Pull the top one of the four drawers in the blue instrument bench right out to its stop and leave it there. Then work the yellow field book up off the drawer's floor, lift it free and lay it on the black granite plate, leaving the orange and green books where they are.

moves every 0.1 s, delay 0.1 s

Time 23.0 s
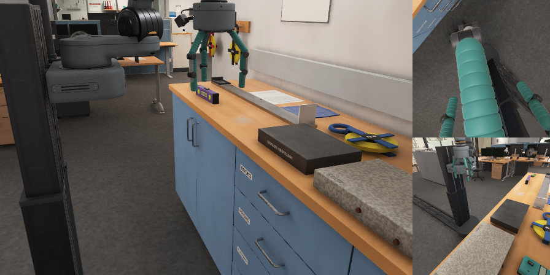C520 R505545463500600500532500405128e467440496

hold
B497500505
B491500518
B483500535
B475500550
B469501560
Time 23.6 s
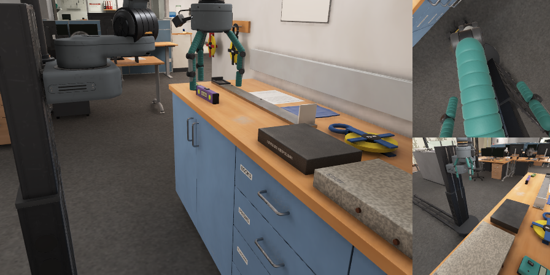C520 R503546470500600500539500408128e463440498

B467503564
B469505563
B472506557
B478505546
B486504531
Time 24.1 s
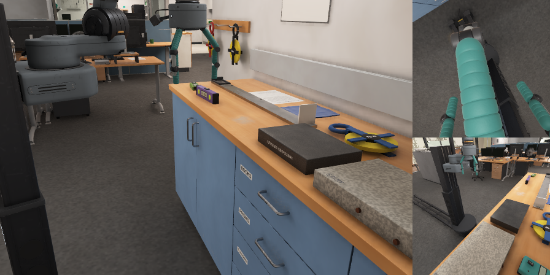C520 R486545490500600499560499420128e440440508

B494502514
hold
hold
hold
hold
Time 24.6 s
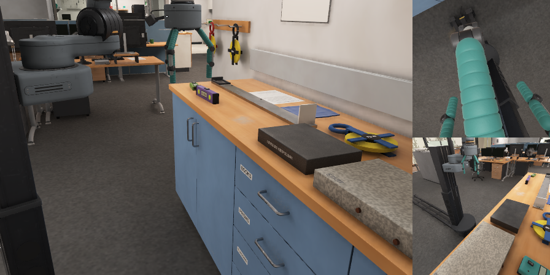C520 R485545492500600500562500422128e438440509

hold
hold
hold
R500501500
R500504500e500505500
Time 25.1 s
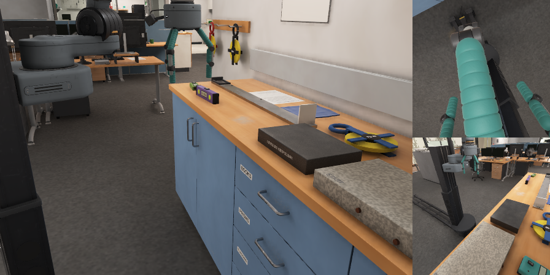C520 R485545492500600500562500422128e438440509

R500510500e500510500
R500515500e500516500
R500520500e500519500
R500524500e502521500
R500525500e502521499
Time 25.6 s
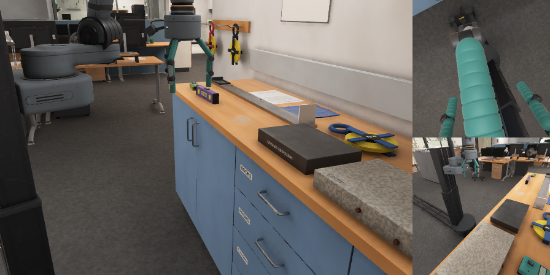C520 R485555492500600500562500422128e438449509

R500523500e501521499
R500521500e500521500
R500520500e500521501
R500521501e500520500
R500520500e499520500
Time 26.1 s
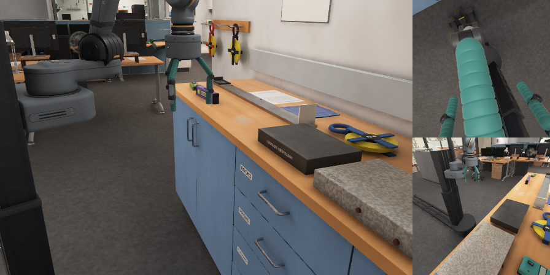C520 R485566492500600500562500422128e439458509

R500520500e499521500
R500520500e499521500
R500521500e500521500
R500521500e500521500
R500520500e499521501
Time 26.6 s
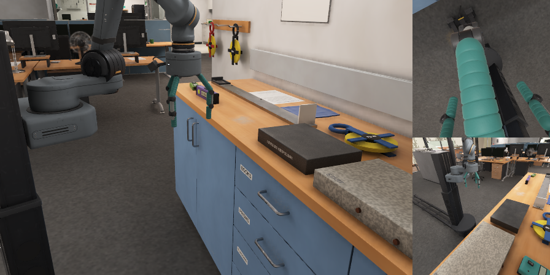C520 R485579492500600500562500422128e438472509

R500520500e500521500
R500521500e500521500
R500522500e500521500
R500521500e500521500
R500519500e499520500
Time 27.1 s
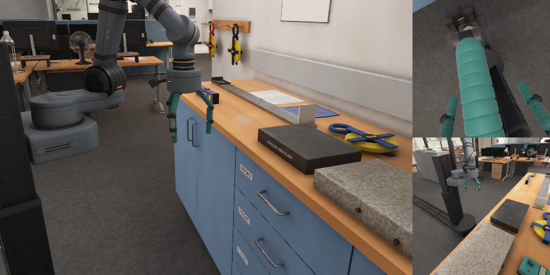C520 R485590492500600500562500422128e438484509

R500517500e498520501
R500513500e497518501
R500507500e498511501
hold
hold
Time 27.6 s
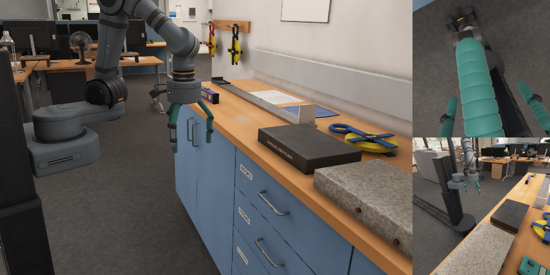C520 R485596492500600500562500422128e437491509

R512511497507512498460
R524520495515524496460
R529523492518528495460
R529522492518529494460
R529522494518529494460
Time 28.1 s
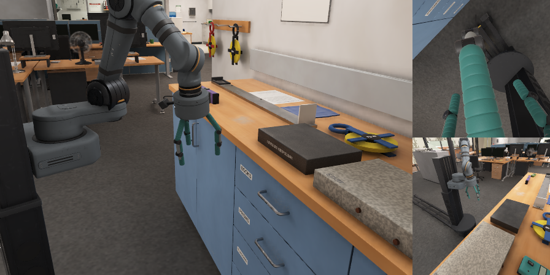C520 R496605489510597522528518406108e449495496

R529521493518529494460
R530521491518529494460
R530521491517529494460
R530521491517529494463
R530521491517529494500
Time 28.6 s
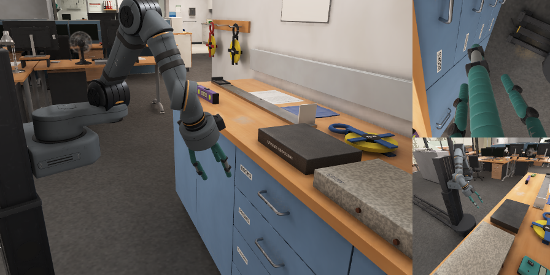C520 R511616486533586539485546412068e458504482

R530521490517530494500
R530521490517530494500
R530520490517529494500
R530520489517530494500
R530521488517530495500
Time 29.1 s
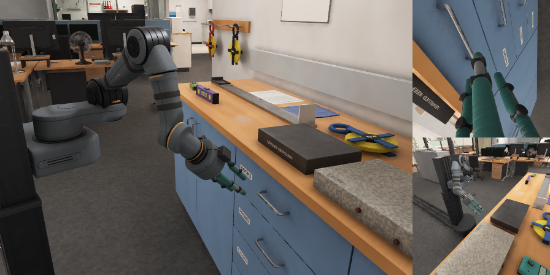C520 R529628480566566537451575455044e465525468

R527520489515528495500
R516513493509518497500
R505504497
hold
hold
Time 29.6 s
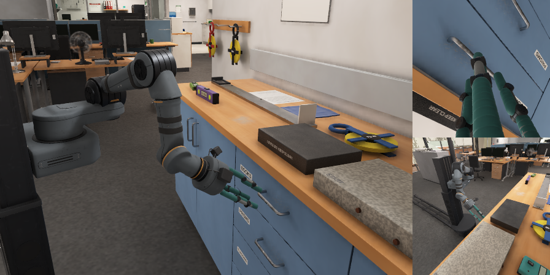C520 R536634477577558528446582481044e468534468

R510509504
R520517508500501499500
R522519509
R520515508
R517511507
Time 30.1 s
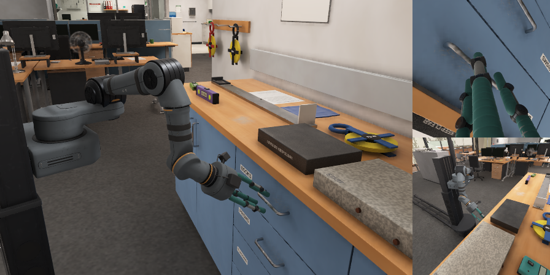C520 R545641480578557527446582481044e474542472

R513508505
R507505502
hold
R500500500
R500499500500500500460
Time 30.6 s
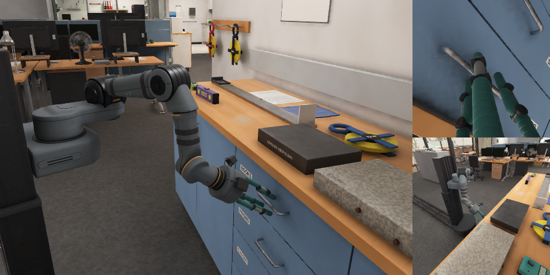C520 R548643482578557527446582481044e477545473

R500500500500500500460
R500500500500500500460
R500500500500500500461
hold
hold
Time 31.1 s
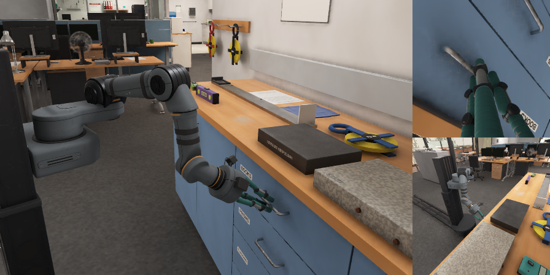C520 R549643482578557527446582481018e477545473

hold
hold
hold
hold
hold
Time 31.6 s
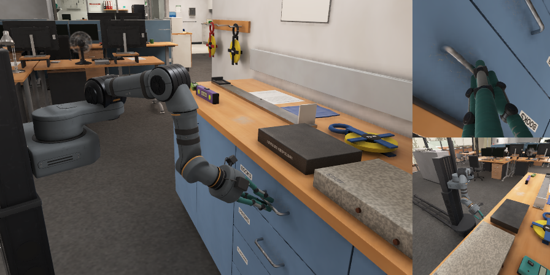C520 R549643482578557527447582481017e477545473

hold
B497501500
B486505500
B471510500
B458515500
B450518500
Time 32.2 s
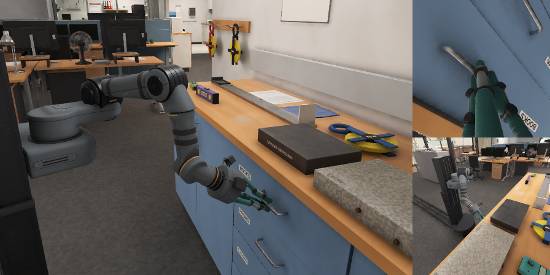C520 R543643480578556527447583481017e466545470

B448518500
B451517500
B459514500
B472510500
B487505500
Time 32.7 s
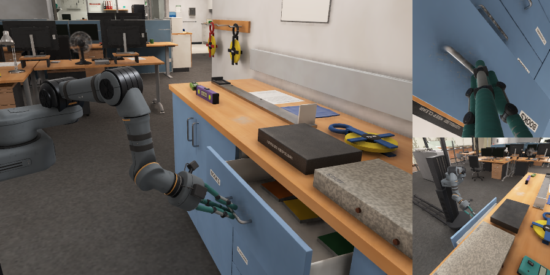C520 R515643470578556527447583481017e442545461

hold
hold
hold
hold
hold
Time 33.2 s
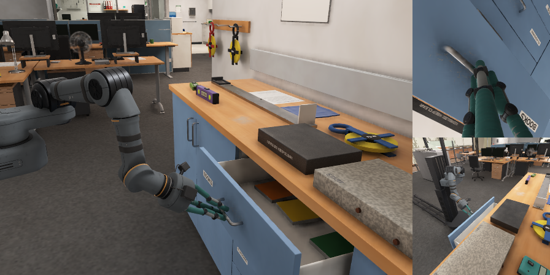C520 R513643469578557527447582481017e441545461

R497500499500500500500
R487500495
R472500490
R455500484
R446500480
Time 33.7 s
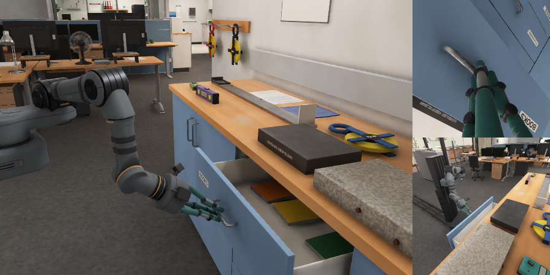C520 R503643466578556527447583481017e435544456

R445500480
R446500480
R446500480
R446500480
R446500480
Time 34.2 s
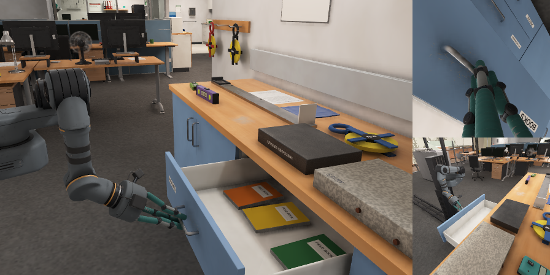C520 R476643456579556527448583481017e416542440

R447500480
R453500482500500500500
R460500484
R469500487
R476500490
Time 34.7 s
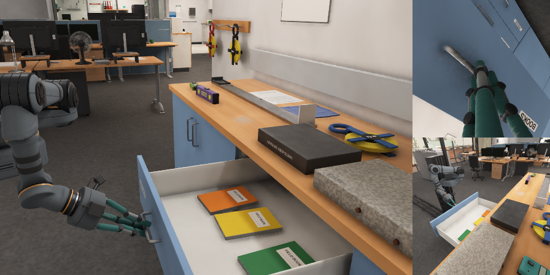C520 R454643449579555527448583481017e396543429

R482500492
R486500493
hold
hold
R492500495499501501528
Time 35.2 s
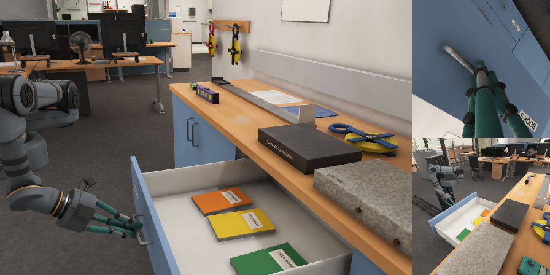C520 R451643448579555528448584481017e393543428

R494499496
R496499497
R501499499
R502497500
R498492499
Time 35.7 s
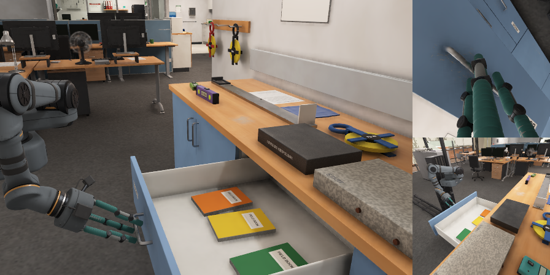C520 R450642447579556526447583481043e392542428

R491475498
R489457497
R496445501
R507440507
R524448519500499502500
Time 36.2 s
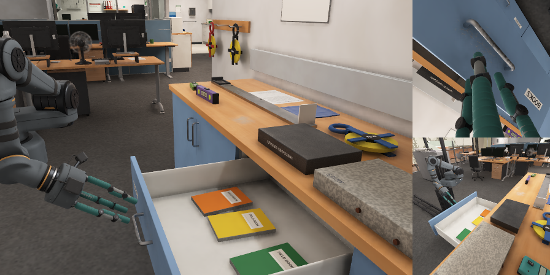C520 R447622446578557525447582481045e389525434

R539463529499499505460
R549482537498499506460
R552497540498500506460
R553504539498500507462
R554507538498500507500
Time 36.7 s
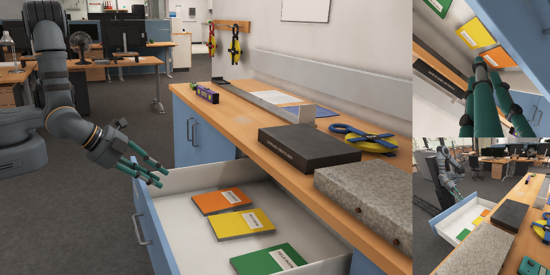C520 R473610465570567524436574478022e410506466

R556513533498501505500
R556518527498502503500
R555523521
R554527516499502499500
R554530513500503499500
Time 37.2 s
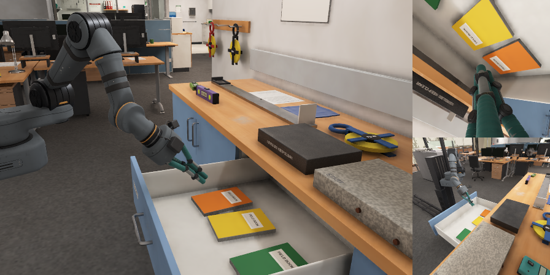C520 R503621479566572522432569477002e430516478

R554530513500503499500
R554530513499503499500
R554530512499503499500
R554530512
R554530512500502499500
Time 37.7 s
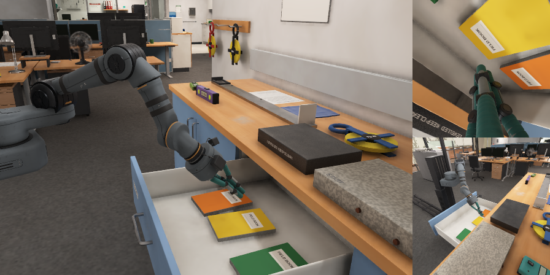C520 R533637485566572519430569480002e451537482

R552530511500503499500
R548529511
R537527509
R526523506500501498500
R514513503
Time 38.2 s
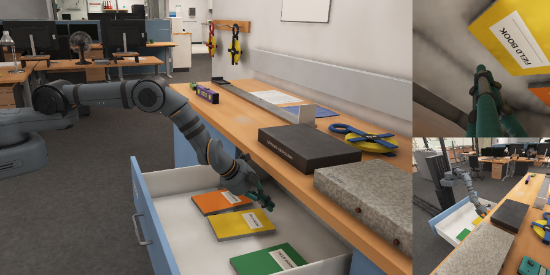C520 R555653490567572517430569482002e464558483

hold
R501501500
R500501500
hold
hold
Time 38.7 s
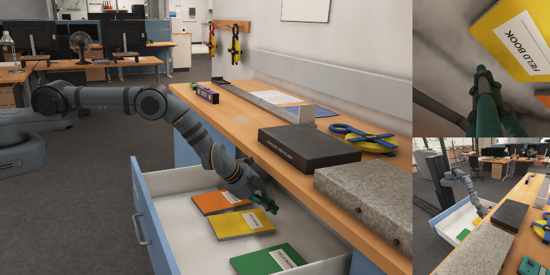C520 R557654491568571517431570482002e464560483

R500503500
R501509501500499500500
R501513501
R500513501501499499500
R493509499500499501500
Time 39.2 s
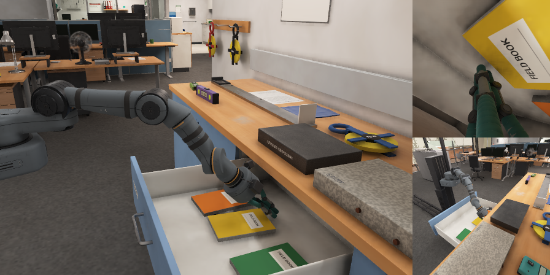C520 R557658491568571518431570481002e464565483

R482505496498499506500
R474502494497499511500
R466504493496499517500
R471500494500502516500
R474498500507509515500
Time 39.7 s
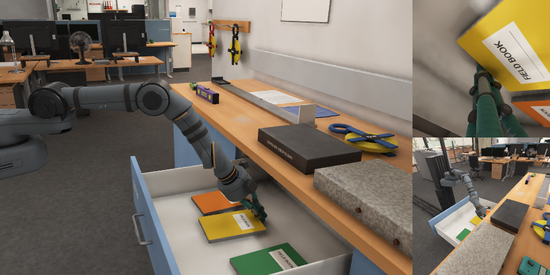C520 R546659489555582515421557478002e466556480

R468501503504508518500
R460508490490492520500
R458510479485486520500
R460508477487491520500
R462508483491497520500
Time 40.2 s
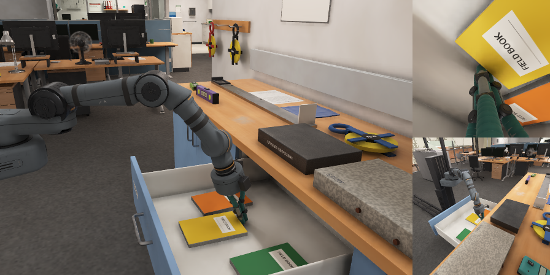C520 R529660485528596510409529471002e465550480

R462506487492499521500
R467503490495499516500
R472503492496499512500
R482502495498499507500
R490502498
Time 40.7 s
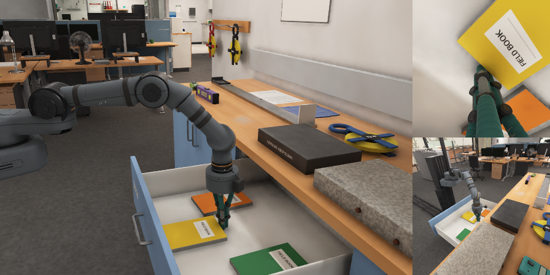C520 R513661480502600500406502467002e465551481

hold
hold
R496498500
R493496498
R493495498
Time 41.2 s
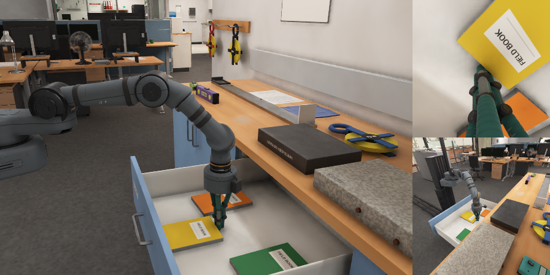C520 R511660479500600500406500467002e465549481

R493497498
R494499499
hold
hold
R495494499
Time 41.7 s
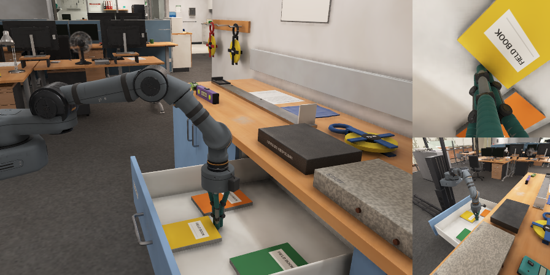C520 R510659478501600500406501466002e464547481

R494486499
R493477499
R491470498
R488465497
R484462495
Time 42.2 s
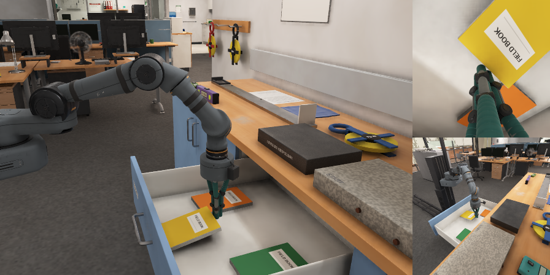C520 R509647478502600500406502466002e462539481

R478461493
R474461491
R469465490
R466469488
R462473487
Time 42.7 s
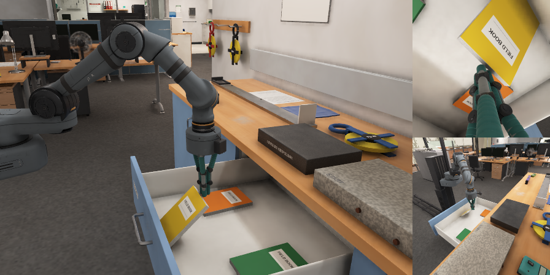C520 R498626474502600500406502466002e451518479

R459478486
R458484486
R459489486
R462495487
R467499488
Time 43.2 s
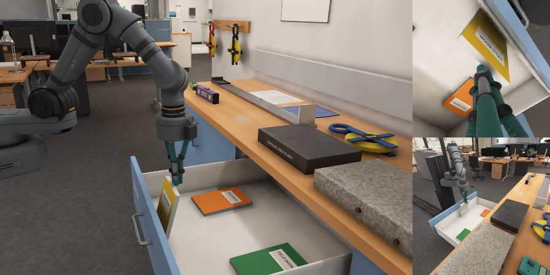C520 R478614467502600500406502466002e435502476

R475502491
R483503494
R489504496
R493504498
hold
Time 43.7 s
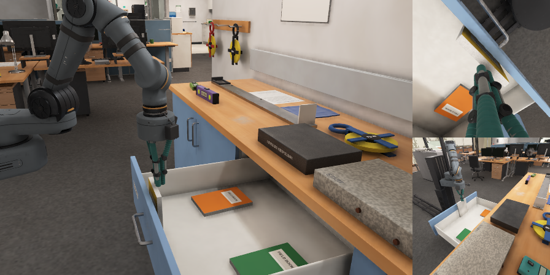C520 R467613464501600500406501466002e427498474

hold
hold
R498498500
R497492500500500501540
R497491499500500500540
R496496497500500500540
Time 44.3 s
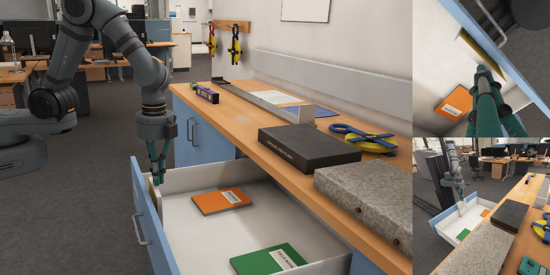C520 R466612464500600500406500467003e425497475

R495499496500500500535
R494500496
R494500496
R495500496
R498506497
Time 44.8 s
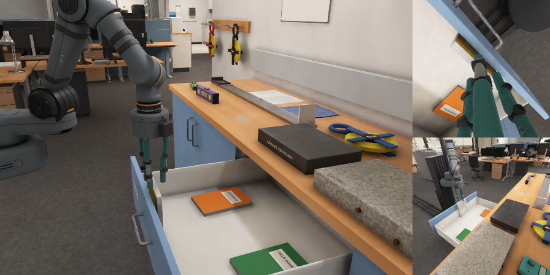C520 R463611462500600500406500466044e422496474

R500512499
R501514501
R501513501
R500508500
hold
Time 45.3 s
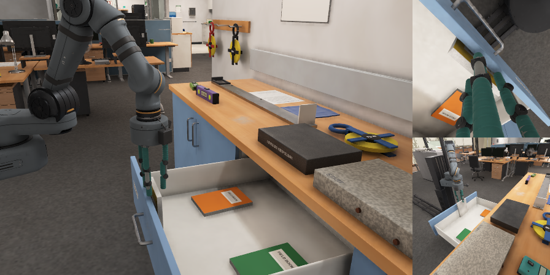C520 R463616461500600500406500467044e426498473

hold
R500500500500501500460
R500500500500500500460
R500500500500500500460
R500500500500500500462
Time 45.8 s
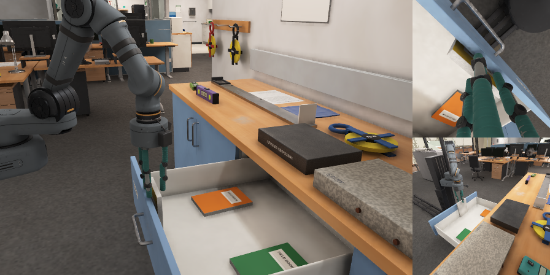C520 R463617461500600500406500467038e427498473

hold
hold
hold
hold
hold
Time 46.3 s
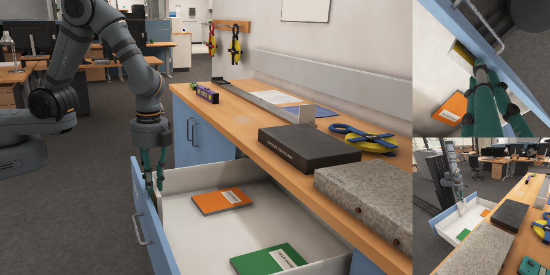C520 R463617461500600500406500467023e427498473

hold
R509484504
R518469507500503500500
R521468509501515498500
R519475509503528496500
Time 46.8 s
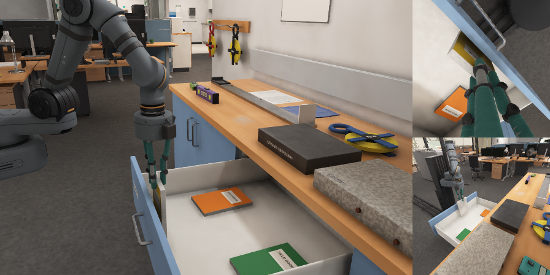C520 R468608463500600500404500472022e424496475

R519478509504534495500
R519479509505535494500
R519480510505536494500
R517481510505536496500
R515483509508535497500
